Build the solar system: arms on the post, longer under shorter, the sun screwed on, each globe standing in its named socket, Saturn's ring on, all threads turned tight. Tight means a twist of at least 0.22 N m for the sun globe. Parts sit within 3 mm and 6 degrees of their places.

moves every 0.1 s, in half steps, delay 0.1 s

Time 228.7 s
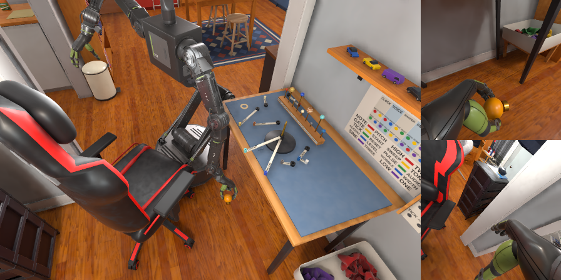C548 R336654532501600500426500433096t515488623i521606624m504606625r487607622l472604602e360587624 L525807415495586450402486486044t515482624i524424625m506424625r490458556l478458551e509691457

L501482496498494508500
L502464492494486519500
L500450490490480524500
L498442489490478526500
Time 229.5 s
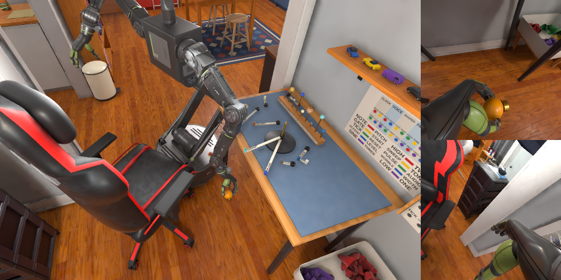C548 R336654532501600500426500433096t515488623i521606624m504606625r487607622l472604602e360587624 L524785411486576436419454463043t515482624i524424625m506424625r490458556l478458551e530668446

L485414486489470522500
L480412487489470522500
L474410486489470520500
L470406487490468518500
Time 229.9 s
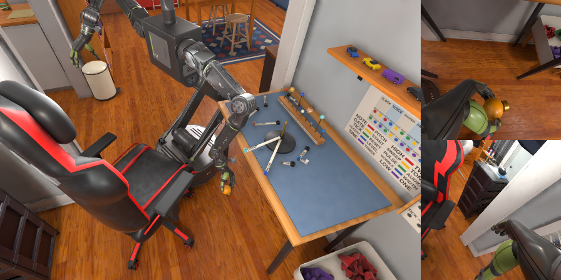C548 R336654532501600500426500433096t515488623i521606624m504606625r487607622l472604602e360587624 L520765408490568427438439451043t515482624i524424625m506424625r490458556l478458551e536651440

L468404487490468516500
L464404486492468517500
L460404485495468515500
L458406486497470514500
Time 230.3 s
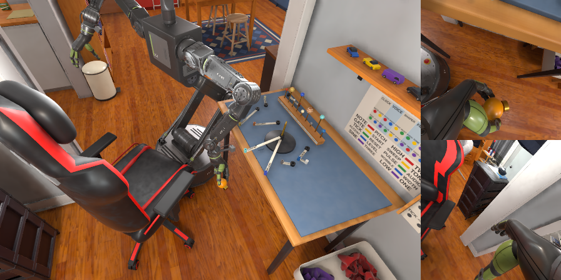C548 R336654532501600500426500433096t515488623i521606624m504606625r487607622l472604602e360587624 L513744405501563423460429442043t515482624i524424625m506424625r490458556l478458551e535632436

L454408487497470514500
L450408487499470514500
L445410488500472516500
L443414487500474516500
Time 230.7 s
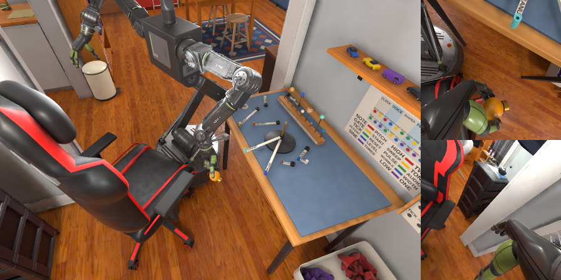C548 R336654532501600500426500433096t515488623i521606624m504606625r487607622l472604602e360587624 L502724402511564424482426435043t515482624i524424625m506424625r490458556l478458551e534618435

R500498500 L441414487502474517500
L437416488504474517500
L433420487506474518500
L431422488506474520500
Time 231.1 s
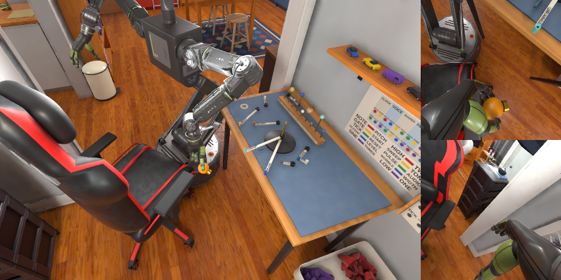C548 R336654532501600500426500433096t515488623i521606624m504606625r487607622l472604602e360587624 L488706400518568429506427432043t515482624i524424625m506424625r490458556l478458551e534612437

L427426488507476522500
L425432487509478525500
L421434488508478526500
L418438490508480528500
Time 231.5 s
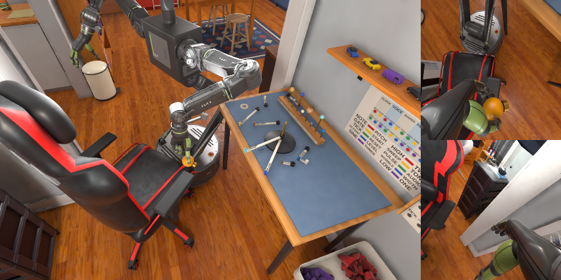C548 R336654532501600500426500433096t515488623i521606624m504606625r487607622l472604602e360587624 L472691398516576437531435430043t515482624i524424625m506424625r490458556l478458551e535619435

L416444489507480530500t502478495i498512498m501510498
L416452489507482530500
L418458492509484533500
L418462492509484535500
